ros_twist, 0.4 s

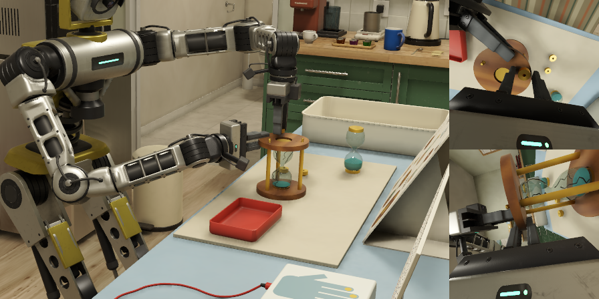R 502 130 939, 31 95 0, 0 0 -100, 12. L 522 175 963, 0 0 -100, -24 97 0, 34. Base. Camera 1401 -1405 1451, -53 80 -29, 83 56 3

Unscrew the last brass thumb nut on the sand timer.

right_twist: {linear: {x: 0.000, y: 0.000, z: 0.000}, angular: {x: 0.00, y: 0.00, z: 0.00}}
right_gripper: {position: 0.000}
left_twist: {linear: {x: -0.001, y: -0.001, z: 0.001}, angular: {x: -0.01, y: 0.02, z: -1.69}}
left_gripper: {position: 0.000}
cmd_vel: {linear: {x: 0.000, y: 0.000}, angular: {z: 0.000}}
